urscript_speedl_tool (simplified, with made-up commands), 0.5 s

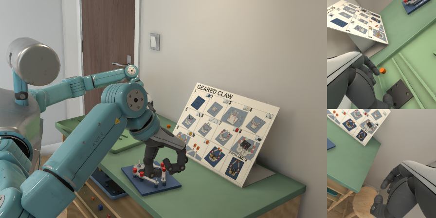R 21 367 654, 0 100 0, 90 0 44, 8, tips 18 30 107, 18 63 108, 6 43 74. L -69 507 1477, 0 100 -1, -80 0 60, 32, tips 16 -15 108, 15 -79 109, 6 -44 74. Base. Camera 574, 1 30 95, 100 -5 0

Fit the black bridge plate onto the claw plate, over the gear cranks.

right: speedl(in_tool([0.000, 0.000, 0.000, 0.00, 0.00, 0.00]), a=5)
right: rq_move(234)
right: set_thumb([0.000, 0.000, 0.000])
right: set_index([0.000, 0.000, 0.000])
right: set_middle([0.000, 0.000, 0.000])
left: speedl(in_tool([-0.010, 0.006, 0.038, 0.01, 0.01, -0.08]), a=5)
left: rq_move(169)
left: set_thumb([0.000, 0.000, 0.000])
left: set_index([0.000, 0.000, 0.000])
left: set_middle([0.000, 0.000, 0.000])
set_base([0.000, 0.000, 0.000])
